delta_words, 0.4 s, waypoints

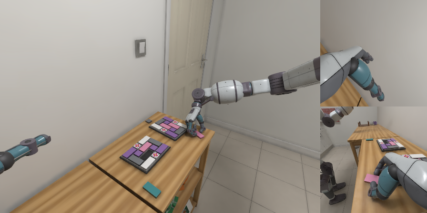R 238 590 777, 30 84 -46, -83 0 -55, 14, tips 24 33 134, 26 80 135, 9 54 92. L -299 212 239, -5 9 99, 100 -8 6, 119, tips 21 13 152, 30 -130 154, 6 -130 154. Camera 596, 1 46 89, 100 -2 0

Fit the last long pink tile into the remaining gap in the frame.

R up 5 close 14t500505498i500494497m500499496 L right 0t500500500
